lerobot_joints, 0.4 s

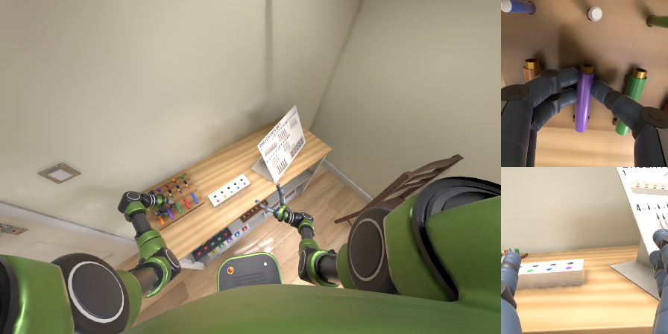R joints 27 -4 51 94 -102 -52, 445 -162 107, 85 45 26, 47 -88 0, 126, tips 0 -75 146, 12 74 147, -12 74 147. L joints 34 8 76 40 -90 82, 469 397 30, 0 0 -100, 46 -89 0, 10, tips 0 14 144, 12 -13 146, -12 -13 146. Torso joints 747. Base. Camera 101 -10 940, 54 -8 -84, -15 -99 0
{"right_j1.pos": 26.9, "right_j2.pos": -4.3, "right_j3.pos": 50.7, "right_j4.pos": 94.4, "right_j5.pos": -102.1, "right_j6.pos": -52.3, "right_grip.pos": 100, "right_thumb_x.pos": 0.0, "right_thumb_y.pos": -74.9, "right_thumb_z.pos": 145.6, "right_index_x.pos": 11.5, "right_index_y.pos": 73.7, "right_index_z.pos": 146.7, "right_middle_x.pos": -11.5, "right_middle_y.pos": 73.7, "right_middle_z.pos": 146.7, "left_j1.pos": 33.8, "left_j2.pos": 8.2, "left_j3.pos": 76.4, "left_j4.pos": 39.6, "left_j5.pos": -89.9, "left_j6.pos": 81.7, "left_grip.pos": 8, "left_thumb_x.pos": 0.0, "left_thumb_y.pos": 13.8, "left_thumb_z.pos": 144.3, "left_index_x.pos": 11.5, "left_index_y.pos": -13.4, "left_index_z.pos": 145.8, "left_middle_x.pos": -11.5, "left_middle_y.pos": -13.0, "left_middle_z.pos": 146.1, "t1.pos": 747.1, "forward.pos": 0.0, "left.pos": 0.0, "turn_left.pos": 0.0}

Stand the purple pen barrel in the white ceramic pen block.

{"right_j1.pos": 26.9, "right_j2.pos": -4.5, "right_j3.pos": 51.1, "right_j4.pos": 94.4, "right_j5.pos": -102.1, "right_j6.pos": -52.1, "right_grip.pos": 100, "right_thumb_x.pos": 0.0, "right_thumb_y.pos": -74.8, "right_thumb_z.pos": 145.6, "right_index_x.pos": 11.5, "right_index_y.pos": 73.6, "right_index_z.pos": 146.8, "right_middle_x.pos": -11.5, "right_middle_y.pos": 73.6, "right_middle_z.pos": 146.8, "left_j1.pos": 32.2, "left_j2.pos": 6.2, "left_j3.pos": 84.0, "left_j4.pos": 40.3, "left_j5.pos": -92.8, "left_j6.pos": 85.5, "left_grip.pos": 0, "left_thumb_x.pos": 0.0, "left_thumb_y.pos": 1.7, "left_thumb_z.pos": 139.1, "left_index_x.pos": 11.5, "left_index_y.pos": -2.2, "left_index_z.pos": 141.3, "left_middle_x.pos": -11.5, "left_middle_y.pos": -1.2, "left_middle_z.pos": 141.3, "t1.pos": 747.0, "forward.pos": 0.0, "left.pos": -0.2, "turn_left.pos": 0.0}
